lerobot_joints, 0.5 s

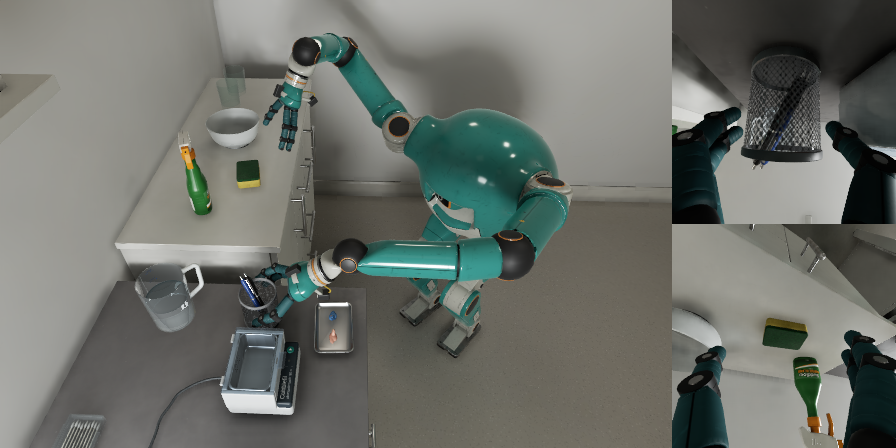R joints 94 131 -24 116 -68 87 134, 455 -422 928, 44 -12 -89, 27 96 0, 126, tips 0 -75 146, 12 74 147, -12 74 147. L joints 141 47 -96 70 -87 31 110, 786 -51 813, 61 -54 -58, 66 75 0, 94, tips 0 56 146, 12 -55 147, -12 -55 147. Torso joints 182. Camera 1052 478 1570, -49 -54 -68, -73 68 0
{"right_j1.pos": 93.8, "right_j2.pos": 131.0, "right_j3.pos": -23.9, "right_j4.pos": 115.6, "right_j5.pos": -68.1, "right_j6.pos": 87.4, "right_j7.pos": 133.7, "right_grip.pos": 100, "right_thumb_x.pos": 0.0, "right_thumb_y.pos": -74.9, "right_thumb_z.pos": 145.6, "right_index_x.pos": 11.5, "right_index_y.pos": 73.6, "right_index_z.pos": 146.7, "right_middle_x.pos": -11.5, "right_middle_y.pos": 73.6, "right_middle_z.pos": 146.7, "left_j1.pos": 141.3, "left_j2.pos": 46.6, "left_j3.pos": -95.5, "left_j4.pos": 70.3, "left_j5.pos": -87.1, "left_j6.pos": 30.6, "left_j7.pos": 109.6, "left_grip.pos": 74, "left_thumb_x.pos": 0.0, "left_thumb_y.pos": 56.1, "left_thumb_z.pos": 146.0, "left_index_x.pos": 11.5, "left_index_y.pos": -54.9, "left_index_z.pos": 147.2, "left_middle_x.pos": -11.5, "left_middle_y.pos": -54.6, "left_middle_z.pos": 147.1, "t1.pos": 182.3}

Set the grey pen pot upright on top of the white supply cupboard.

{"right_j1.pos": 93.8, "right_j2.pos": 131.0, "right_j3.pos": -23.9, "right_j4.pos": 115.6, "right_j5.pos": -68.1, "right_j6.pos": 87.4, "right_j7.pos": 133.7, "right_grip.pos": 100, "right_thumb_x.pos": 0.0, "right_thumb_y.pos": -74.9, "right_thumb_z.pos": 145.6, "right_index_x.pos": 11.5, "right_index_y.pos": 73.6, "right_index_z.pos": 146.8, "right_middle_x.pos": -11.5, "right_middle_y.pos": 73.6, "right_middle_z.pos": 146.8, "left_j1.pos": 141.3, "left_j2.pos": 46.6, "left_j3.pos": -95.5, "left_j4.pos": 70.3, "left_j5.pos": -87.1, "left_j6.pos": 30.7, "left_j7.pos": 109.5, "left_grip.pos": 64, "left_thumb_x.pos": 0.0, "left_thumb_y.pos": 49.3, "left_thumb_z.pos": 145.6, "left_index_x.pos": 11.5, "left_index_y.pos": -47.8, "left_index_z.pos": 146.7, "left_middle_x.pos": -11.5, "left_middle_y.pos": -47.2, "left_middle_z.pos": 146.6, "t1.pos": 182.3}
